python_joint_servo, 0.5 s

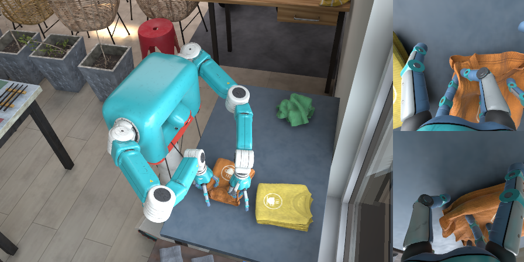R joints 79 51 -93 134 62 -70 75, 318 -144 21, 14 8 -99, 85 50 16, 44, tips 0 -29 123, 96 0 109, 0 29 123, -96 0 109. L joints 84 -3 -73 48 -94 75 -65, 457 -135 29, -6 -19 -98, -63 -75 18, 0, tips 0 14 121, 75 0 122, 0 1 123, -75 0 122. Torso joints 411. Base. Camera 839 -873 1369, -40 54 -74, 87 48 -12
right.servo_j([1.377, 0.882, -1.632, 2.341, 1.078, -1.228, 1.310])
right.gripper.move(0.044)
right.move_thumb(0.000, -0.029, 0.123)
right.move_index(0.096, 0.000, 0.109)
right.move_middle(0.000, 0.029, 0.123)
right.move_ring(-0.096, 0.000, 0.109)
left.servo_j([1.475, -0.052, -1.280, 0.838, -1.635, 1.313, -1.127])
left.gripper.move(0.000)
left.move_thumb(0.000, 0.014, 0.121)
left.move_index(0.075, 0.000, 0.122)
left.move_middle(0.000, 0.001, 0.123)
left.move_ring(-0.075, 0.000, 0.122)
torso.move(0.411)
base.move(0.000, 0.000, 0.000)

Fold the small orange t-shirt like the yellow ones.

right.servo_j([1.368, 0.875, -1.637, 2.329, 1.067, -1.223, 1.307])
right.move_ring(-0.096, 0.000, 0.108)
left.move_thumb(0.000, -0.015, 0.100)
left.move_middle(0.000, 0.038, 0.079)
